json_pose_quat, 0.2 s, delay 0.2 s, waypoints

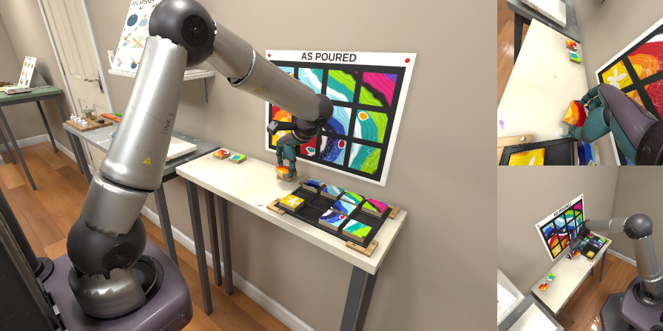R 576 17 64, 0 0 -100, 44 90 0, 29, tips 15 16 124, 15 76 125, 7 44 63, -10 42 56, -22 41 51. Base. Camera -20 -402 437, 64 62 -45, 69 -73 -2
{"arm": {"position": [0.576, 0.017, 0.064], "rotation": [0.002, 0.227, 0.974, 0.000], "gripper": 0.029, "thumb": [0.015, 0.016, 0.124], "index": [0.015, 0.076, 0.125], "middle": [0.007, 0.044, 0.063], "ring": [-0.010, 0.042, 0.056], "little": [-0.022, 0.041, 0.051]}, "base": [0.000, 0.000, 0.000]}

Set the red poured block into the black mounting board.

{"arm": {"position": [0.562, -0.053, 0.050], "rotation": [-0.001, 0.018, 1.000, 0.000], "gripper": 0.014, "thumb": [0.016, 0.029, 0.123], "index": [0.016, 0.063, 0.123], "ring": [-0.010, 0.042, 0.057], "little": [-0.021, 0.041, 0.051]}, "base": [0.000, -0.001, 0.000]}
